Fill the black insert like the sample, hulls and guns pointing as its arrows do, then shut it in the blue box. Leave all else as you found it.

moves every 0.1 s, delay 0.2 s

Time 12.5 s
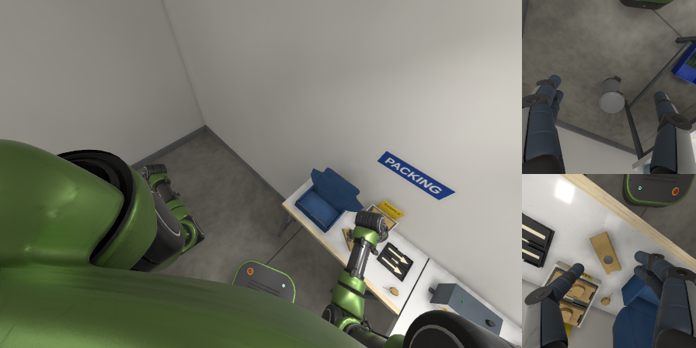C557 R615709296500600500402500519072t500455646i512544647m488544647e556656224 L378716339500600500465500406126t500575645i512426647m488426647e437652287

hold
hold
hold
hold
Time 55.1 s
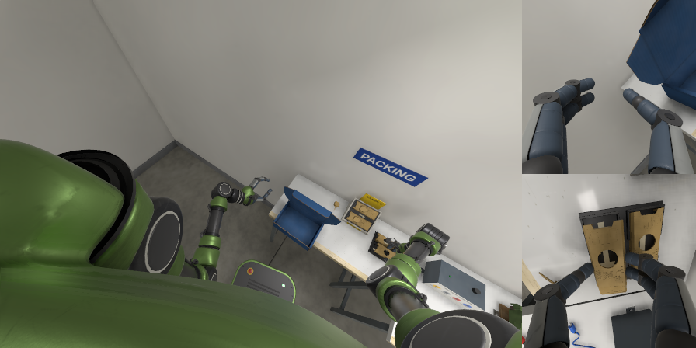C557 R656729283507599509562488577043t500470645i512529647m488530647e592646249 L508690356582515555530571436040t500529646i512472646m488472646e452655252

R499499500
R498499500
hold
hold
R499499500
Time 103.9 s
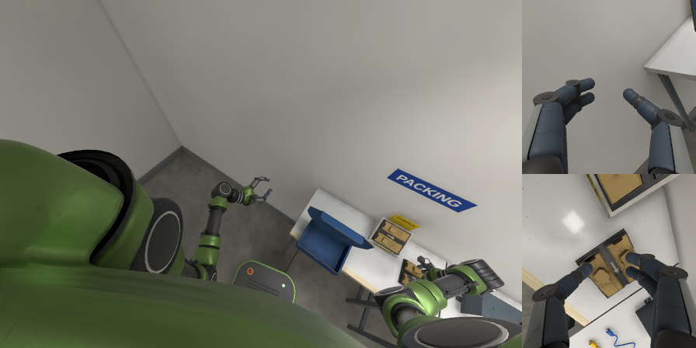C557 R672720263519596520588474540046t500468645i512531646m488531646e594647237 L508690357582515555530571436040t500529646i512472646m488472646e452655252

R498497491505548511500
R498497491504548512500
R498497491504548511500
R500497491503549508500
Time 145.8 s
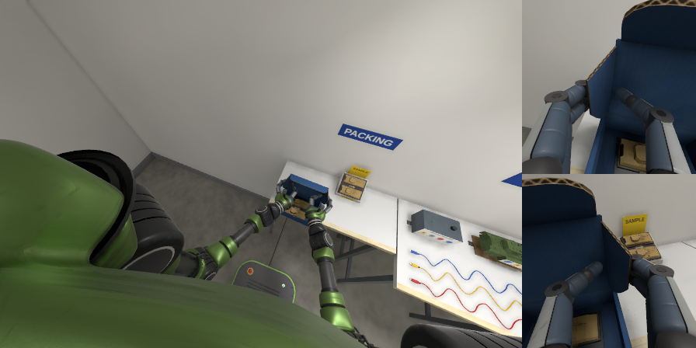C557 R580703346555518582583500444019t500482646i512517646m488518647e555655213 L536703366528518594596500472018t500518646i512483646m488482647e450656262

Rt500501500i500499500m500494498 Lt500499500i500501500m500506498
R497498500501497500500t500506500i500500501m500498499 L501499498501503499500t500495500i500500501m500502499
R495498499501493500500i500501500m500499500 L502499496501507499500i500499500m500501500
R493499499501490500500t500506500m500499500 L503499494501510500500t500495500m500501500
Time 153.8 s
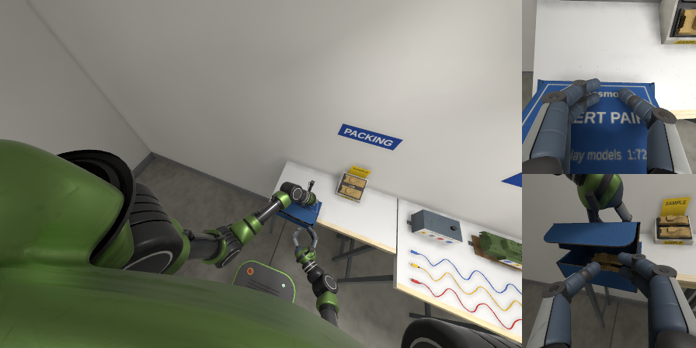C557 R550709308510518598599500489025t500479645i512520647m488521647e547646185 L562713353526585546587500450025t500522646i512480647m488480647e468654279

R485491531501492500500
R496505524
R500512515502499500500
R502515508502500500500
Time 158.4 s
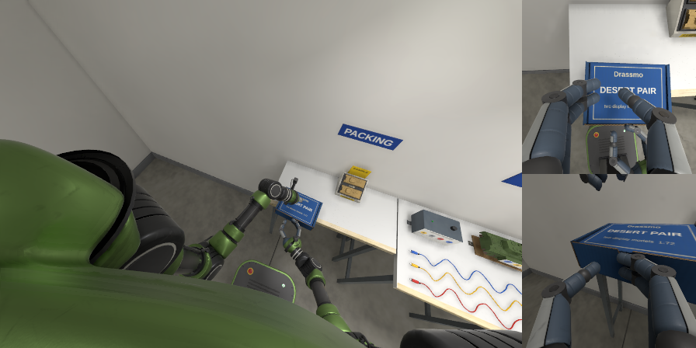C557 R538729324498513599600500502025t500479645i512519646m488521647e556655214 L538699349528585545585500448025t500522646i512480647m488480647e453656266

R514499526 L497498500
R513500525i500503501
R513500525
R513499525i500504501
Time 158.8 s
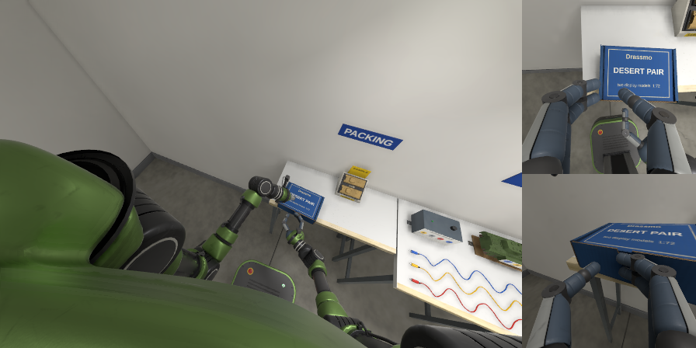C557 R543729333498513599600500502024t500479645i512519646m488521647e556656222 L530695349528585545585500448025t500522646i512480647m488480647e451656262

R512499524
R511499522
R508500515
hold
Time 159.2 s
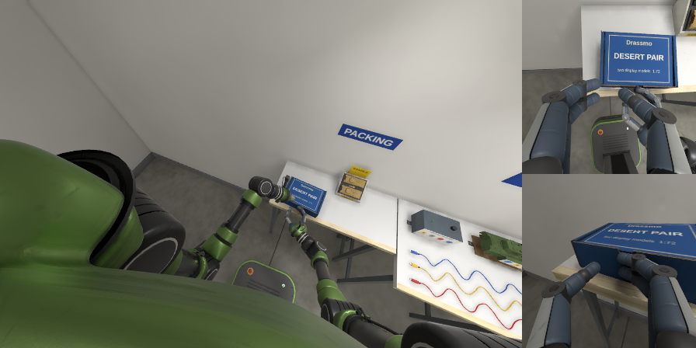C557 R547729341498513599600500502025t500479645i512521646m488521647e557656231 L530696349527585545585500448025t500522646i512480647m488480647e451656262

Ri500502501
R500499500
Ri500501501
hold
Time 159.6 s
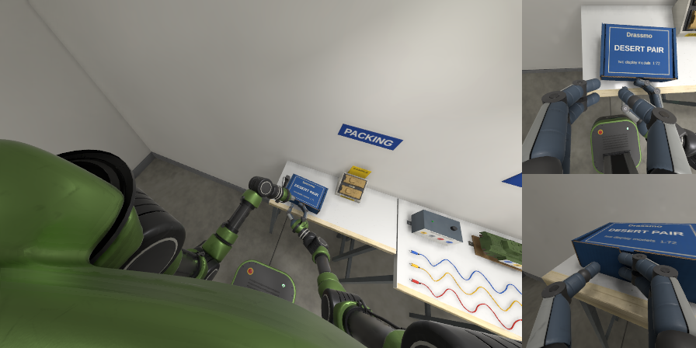C557 R549729345498514599600500502026t500479645i512521647m488521647e558656235 L530696349527585545585500448025t500522646i512480647m488480647e451656262

hold
R497499484t500491500i500509500m500508500 Lt500507500i500492500m500492500
R497497469t500483500i500520499m500516500 Lt500516500i500484500m500484500
R509488457t500484500i500517499m500516500 Lt500516500i500483500m500483500
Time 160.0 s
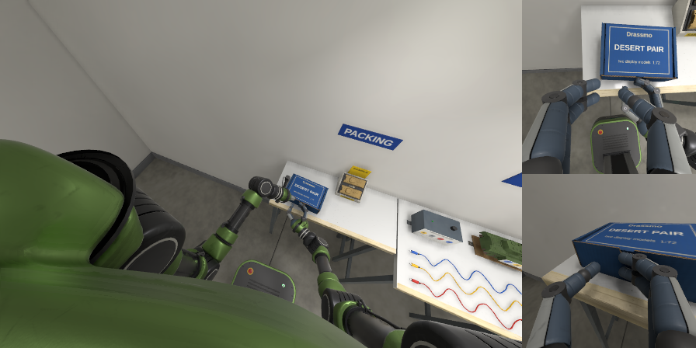C557 R549729345498514599600500502026t500479646i512522647m488521647e558656236 L530696349527585545585500448025t500522646i512480647m488480647e451656262

R526475455t500489500i500510499 Lm500488499
R541466458i500502500
R547464463
R542469471
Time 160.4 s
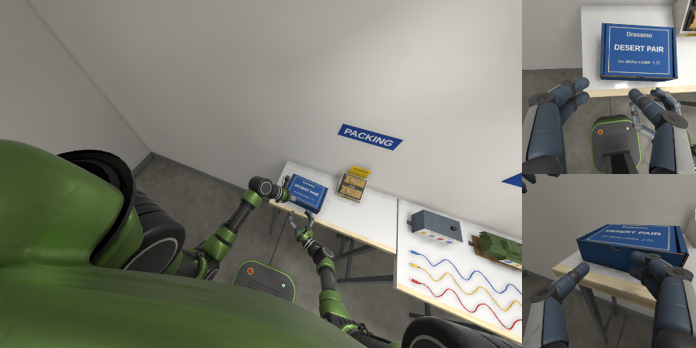C557 R554724332498514599600500502059t500462646i512539647m488537647e554656221 L530695349527585545585500448057t500538646i512463647m488463647e451656262

R533476479
R519485487500501500500
R509493494
hold
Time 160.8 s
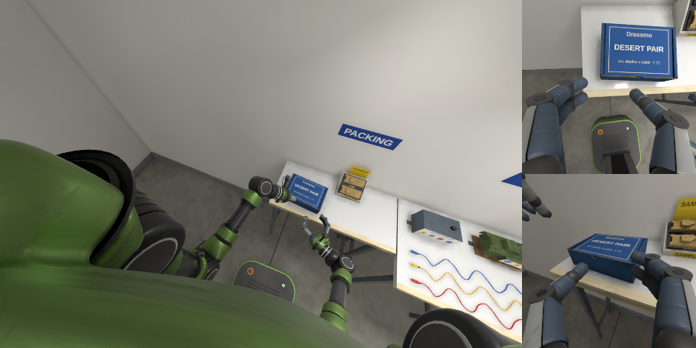C557 R568714322498514599600500502060t500461646i512538647m488538647e546654212 L530696349527585545585500448059t500539646i512462647m488462646e451656262

hold
hold
hold
hold
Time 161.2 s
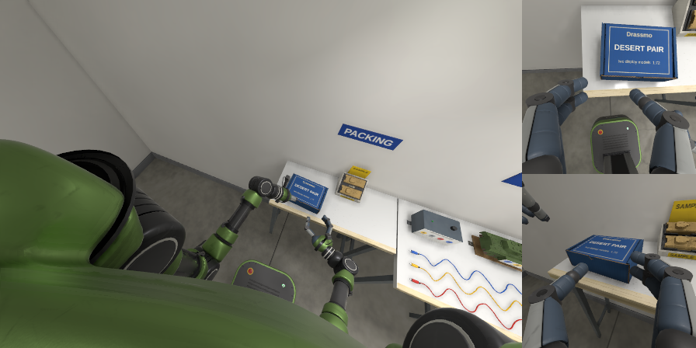C557 R569713321498514599600500502060t500461646i512538647m488538647e544654212 L530696349527585545585500448059t500539646i512462647m488462646e451656263

L499499499
hold
hold
hold
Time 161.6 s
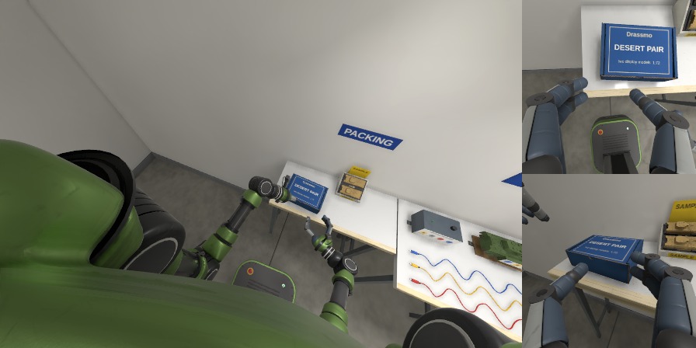C557 R569713321498514599600500502060t500461646i512538647m488538647e544654212 L530695349527585545585500448059t500539646i512462647m488462646e451656262

hold
hold
hold
hold
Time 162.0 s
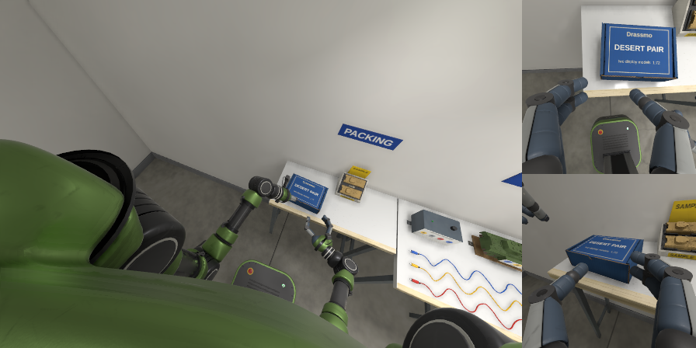C557 R569713321498514599600500502060t500461646i512538647m488538647e544654212 L530695349527585545585500448059t500539646i512462647m488462646e451656262

done
